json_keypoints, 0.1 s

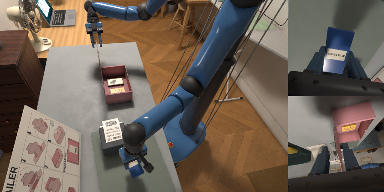R 575 -216 189, -5 74 -67, -100 -4 2, 33. L 474 475 93, 1 1 -100, 96 28 1, 49. Base. Camera 533 745 833, -18 -62 -76, -98 20 7
{"right": {"points": [580.8, -304.9, 270.0, 601.9, -215.0, 188.9, 548.9, -217.3, 190.0]}, "left": {"points": [473.7, 473.9, 213.1, 507.5, 484.6, 93.4, 441.2, 465.5, 92.8]}, "base": [0.0, 0.0, 0.000]}

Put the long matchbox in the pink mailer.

{"right": {"points": [580.5, -305.2, 270.1, 601.6, -215.3, 189.1, 548.6, -217.6, 190.1]}, "left": {"points": [456.4, 427.7, 226.2, 484.8, 441.1, 106.2, 427.3, 415.1, 106.3]}, "base": [-0.1, -0.2, 0.000]}
